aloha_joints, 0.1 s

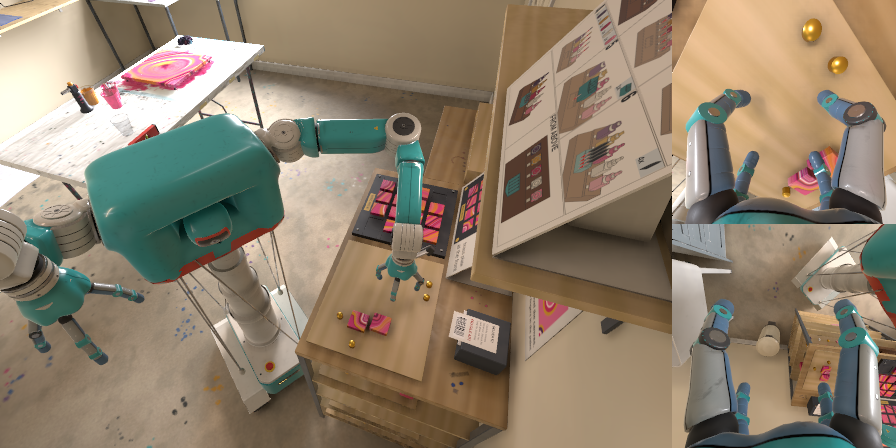R joints 99 69 -49 109 123 -115 -16, 343 -242 1268, 0 1 -100, 0 100 1, 126, tips 0 -73 123, 72 0 123, 0 72 123, -72 0 123. L joints 67 75 -80 103 -92 71 77, 437 378 909, 0 1 -100, 82 57 0, 94, tips 0 54 123, 54 0 123, 0 -54 123, -54 0 123. Torso joints 487. Base. Camera 775 -26 1781, -55 33 -76, 56 83 -4
[1.167, 1.313, -1.405, 1.804, -1.607, 1.235, 1.348, 0.75, 0.000, 0.054, 0.123, 0.054, 0.000, 0.123, 0.000, -0.054, 0.123, -0.054, 0.000, 0.123, 1.734, 1.200, -0.848, 1.911, 2.153, -2.009, -0.273, 1.00, 0.000, -0.073, 0.123, 0.072, 0.000, 0.123, 0.000, 0.072, 0.123, -0.072, 0.000, 0.123, 0.487, 0.000, 0.000, 0.000]

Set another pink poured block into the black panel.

[1.218, 1.153, -1.401, 1.726, -1.622, 1.282, 1.425, 0.75, 0.000, 0.054, 0.123, 0.054, 0.000, 0.123, 0.000, -0.054, 0.123, -0.054, 0.000, 0.123, 1.735, 1.200, -0.847, 1.908, 2.155, -2.011, -0.273, 1.00, 0.000, -0.073, 0.123, 0.072, 0.000, 0.123, 0.000, 0.072, 0.123, -0.072, 0.000, 0.123, 0.486, 0.000, 0.000, 0.000]
